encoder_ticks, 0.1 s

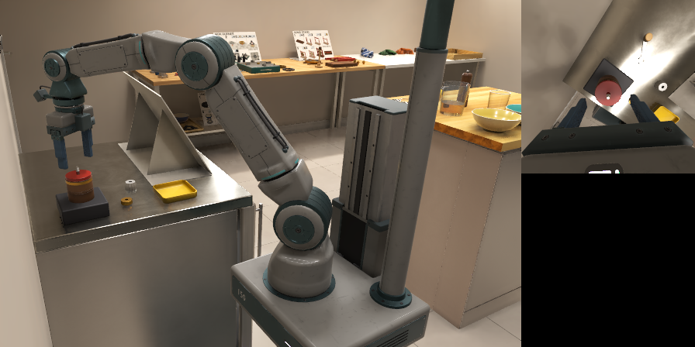R joints 48 30 -5 72 2 78 -1, 425 -442 152, 1 -1 -100, -78 -63 0, 80. Torso joints 447. Base. Camera 613 666 552, -51 -77 -38, -84 54 3
2590,2384,1997,2870,2074,2931,2038,80,447,0,0,2048

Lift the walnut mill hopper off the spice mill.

2590,2386,1997,2881,2074,2918,2038,80,447,0,0,2048
